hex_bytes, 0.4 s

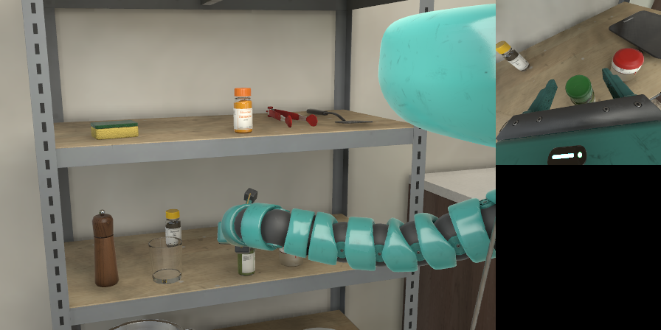R -11 446 1264, 6 45 89, 100 0 -7, 86. Camera 1328, 0 20 98, 100 1 0

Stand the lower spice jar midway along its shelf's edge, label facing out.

7F87F280384D7BF7CC377
